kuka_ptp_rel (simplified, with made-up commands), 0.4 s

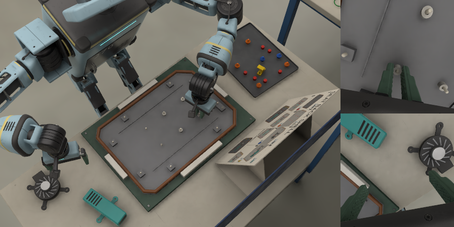R joints 119 84 -84 120 -85 98 -116, 388 -425 135, 1 1 -100, -47 -88 -1, 110. L joints 119 24 -104 94 92 -78 -10, 509 89 27, 0 0 -100, -98 -18 0, 15. Torso joints 418. Base. Camera 1037 -492 1438, -38 31 -87, 67 74 -3

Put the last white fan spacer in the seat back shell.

L: PTP_REL {A1 -0.56, A2 -0.12, A3 -0.19, A4 -0.24, A5 -0.49, A6 0.38, A7 -0.02}
L: GRIP(0.0)
